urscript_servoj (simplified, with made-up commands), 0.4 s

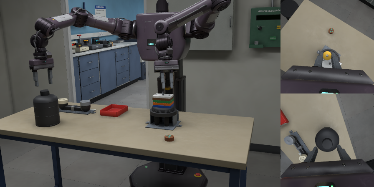R joints 114 42 -134 54 -77 30 -151, 584 -457 214, 1 0 -100, 94 -34 0, 65. L joints 122 29 -121 125 -73 -7 29, 447 150 200, 36 18 -92, 46 -89 1, 26. Torso joints 733. Base. Camera 1794 585 501, -90 -38 -23, -38 92 -3
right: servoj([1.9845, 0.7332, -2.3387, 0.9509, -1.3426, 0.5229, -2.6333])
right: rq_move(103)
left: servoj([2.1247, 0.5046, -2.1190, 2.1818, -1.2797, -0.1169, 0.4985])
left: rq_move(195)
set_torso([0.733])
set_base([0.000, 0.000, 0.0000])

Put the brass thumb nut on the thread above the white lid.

right: servoj([1.9840, 0.7326, -2.3379, 0.9517, -1.3424, 0.5221, -2.6315])
left: servoj([2.1113, 0.3714, -2.0935, 2.2074, -1.2806, -0.0902, 0.6694])
left: rq_move(255)
set_base([0.000, 0.000, 0.0003])
